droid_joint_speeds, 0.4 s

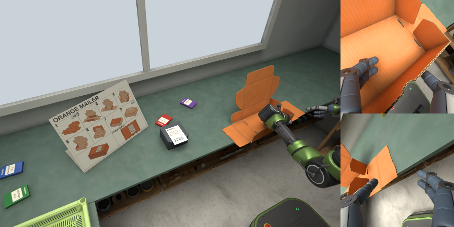R joints 42 -13 94 84 -88 49, 467 -295 834, 73 27 -63, -20 -80 -57, 85, tips 0 -51 146, 12 51 147, -12 52 147. L joints -11 1 91 60 -90 52, 492 -15 833, 34 -48 -80, -64 -75 18, 80, tips 0 48 145, 12 -48 147, -12 -49 145. Torso joints 656. Base. Camera 7 896 1685, 66 -31 -68, -43 -90 0

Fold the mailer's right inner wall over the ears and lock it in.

[-0.54, 0.43, -0.09, -0.22, 0.21, 0.28, 0.32, 0.000, -0.009, 0.001, 0.000, 0.007, 0.000, 0.000, 0.003, -0.002, 0.00, 0.00, 0.00, 0.00, 0.00, 0.00, 0.36, 0.000, 0.002, 0.000, 0.000, 0.000, 0.000, 0.000, 0.000, 0.000, 0.000, 0.000, 0.000, 0.000]
